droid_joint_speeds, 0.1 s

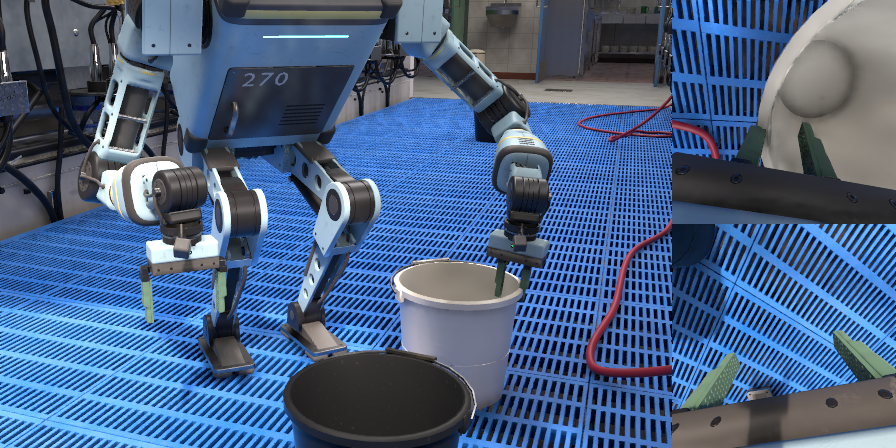R joints 30 18 -6 122 16 -102 15, 384 -283 286, 0 0 -100, 0 -100 0, 110. L joints 44 54 -32 101 50 -71 -25, 399 380 223, -7 -7 -99, -78 -61 10, 36. Torso joints 46. Camera 1604 -559 761, -88 40 -26, 41 91 0

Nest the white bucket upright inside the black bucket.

[0.00, 0.00, 0.00, 0.01, 0.00, 0.00, 0.00, 0.00, 0.23, -0.15, -0.05, -0.11, -0.02, -0.17, -0.02, 0.68, 0.000]
